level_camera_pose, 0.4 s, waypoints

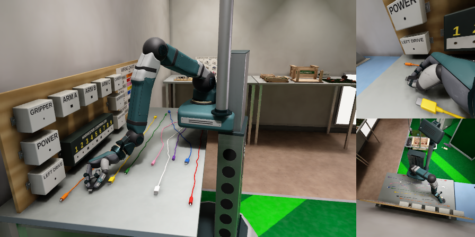R -302 474 728, -5 56 -83, -100 0 6, 4, tips 16 33 124, 16 59 125, 7 45 63. Base. Camera 491, 0 31 95, 100 1 0
R425618432495556417400500506004t500500500i500500500m500500500 B500500500

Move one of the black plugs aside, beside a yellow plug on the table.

R425621432495556417400500506000t500507498i500493498
